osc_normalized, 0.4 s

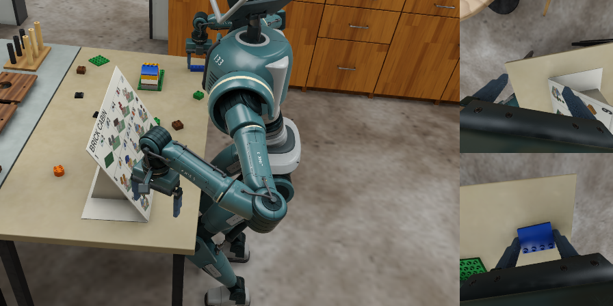R 213 -527 777, 1 0 -100, -99 -14 -1, 64. L 249 419 899, -1 0 -100, 92 -40 -1, 110. Base. Camera 117 1258 1802, -4 -76 -64, -99 -3 10

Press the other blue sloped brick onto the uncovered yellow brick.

[0.005, 0.002, 0.044, 0.000, 0.000, 0.000, -0.01, 0.000, 0.000, 0.000, 0.000, 0.000, 0.000, -1.00, 0.000, 0.000, 0.000]
